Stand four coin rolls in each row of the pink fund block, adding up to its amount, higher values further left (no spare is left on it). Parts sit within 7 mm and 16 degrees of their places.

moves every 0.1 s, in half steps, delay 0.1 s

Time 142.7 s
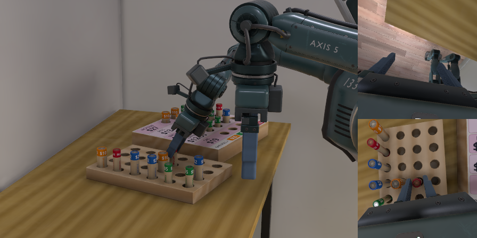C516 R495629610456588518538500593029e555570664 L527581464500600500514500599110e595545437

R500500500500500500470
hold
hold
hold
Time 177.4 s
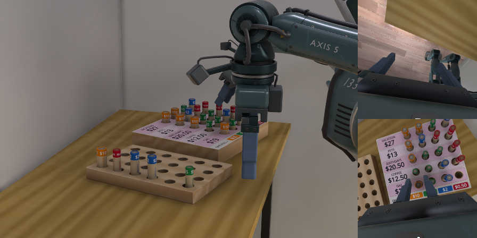C516 R528611663461588528557499582032e603572695 L527581464500600500514500599110e595545437

R426498408498492501500
R427502407497490500500
R427502407500490500500
R427500410500492500500e404476440
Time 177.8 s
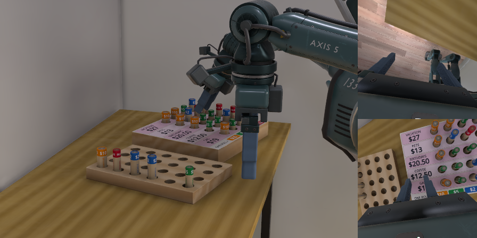C516 R512611643459588525552500586032e580566685 L527581464500600500514500599110e595545437

R427500410498492501500e412478434
R427500410498492501500
R428500409500492500500
R428500409501490502500
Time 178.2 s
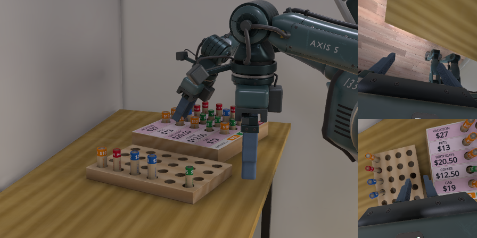C516 R497611624458588522547500588032e562562670 L527581464500600500514500599110e595545437

R427500410500490503500
R428502412498492501500
R427508410498492501500e447502407
R435518421500492500500
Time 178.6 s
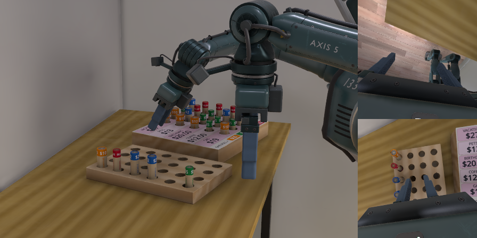C516 R481612605457588520542500591032e549563651 L527581464500600500514500599110e595545437

R451530439501494502500
R469536463
R486536485
R496524498
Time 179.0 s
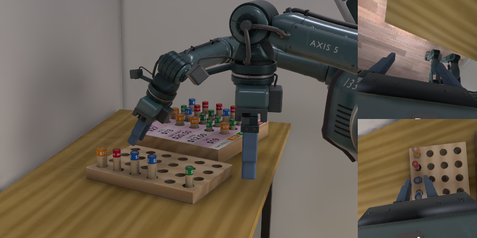C516 R472618594456588519539500592032e544567641 L527581464500600500514500599110e595545437

R498512501
hold
hold
hold
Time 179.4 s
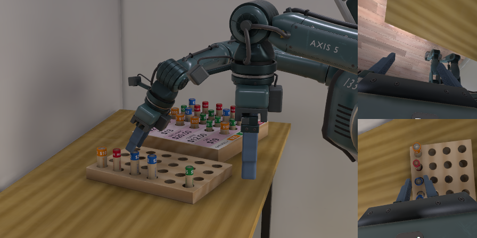C516 R472620594456588519538500592032e544568641 L527581464500600500514500599110e595545437

hold
R501500502
R502498503
hold
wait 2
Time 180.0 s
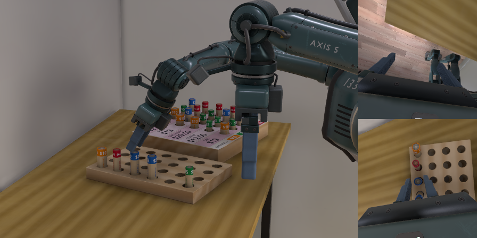C516 R472620594456588518538500592032e544568642 L527581464500600500514500599110e595545437

R498516501
R497532502
R498542501
R500538500500498500500
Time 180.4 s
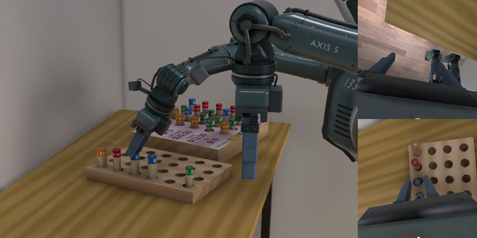C516 R472625595456588519539500592032e544570642 L527581464500600500514500599110e595545437

R502528499
R498512501
R500504500
R500502500
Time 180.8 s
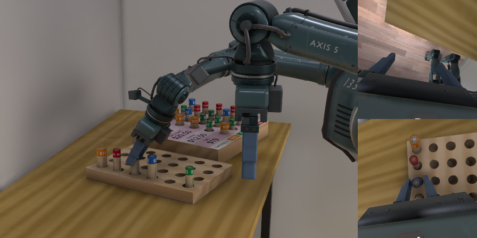C516 R472629594456588518538500593032e543572642 L527581464500600500514500599110e595545437

R500502500500500500467
R500500500
hold
hold
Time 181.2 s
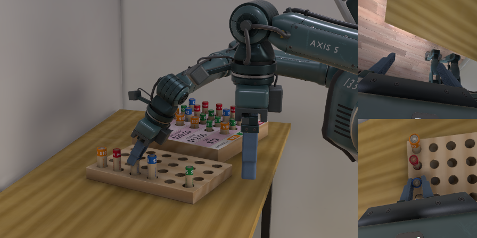C516 R472629594456588518538500593021e543572642 L527581464500600500514500599110e595545437

R500496500
R500478500
R500456500
R502432503
R507416510500502500500e512454509
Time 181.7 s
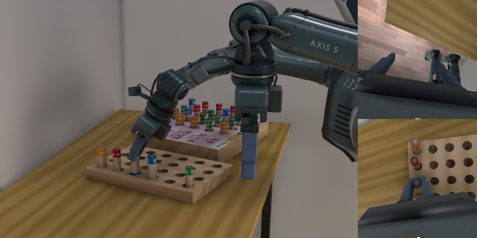C516 R472625594456588518538500593020e544571642 L527581464500600500514500599110e595545437

R524416532500504500500e521450531
R542424556500504500500
R557446575500506500500
R566464583500506500500
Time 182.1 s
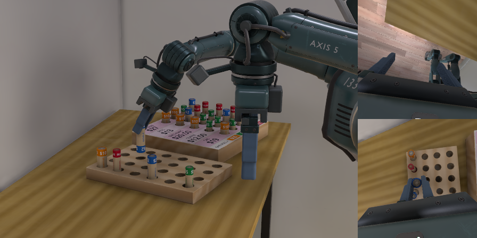C516 R478607603456588519540500592020e551560653 L527581464500600500514500599110e595545437

R568480586500508500500
R570486590499508498500
R569492588500508497500e569496578
R570496590502508499500
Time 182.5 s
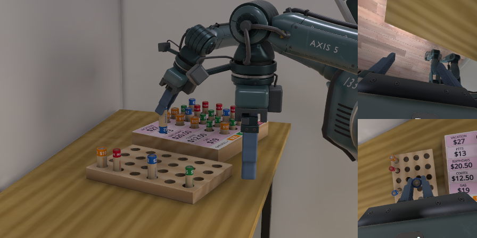C516 R491603619457588521544501590020e560560667 L527581464500600501514499599110e595545437

R572498588500508500500
R570500590500506500500
R570500590502506499500
R570500590502508499500
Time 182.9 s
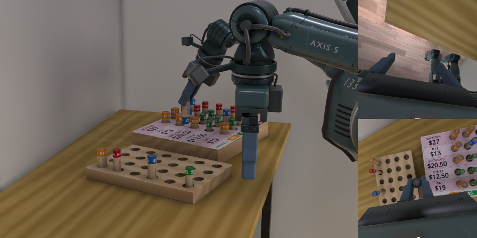C516 R506602637458588523548501588020e576562682 L527581464500600500514500599110e595545437

R570498590500508500500
R570500590500508500500
R570500590500508500500
R569498588502508499500
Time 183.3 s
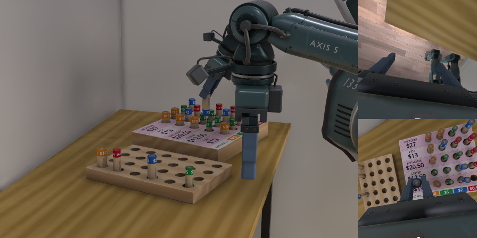C516 R523603658459588525553501585020e602571694 L527581464500600500514500599110e595545437

R570498590502508499500
R570498590500506500500
R572500588500506500500
R572500588502508499500
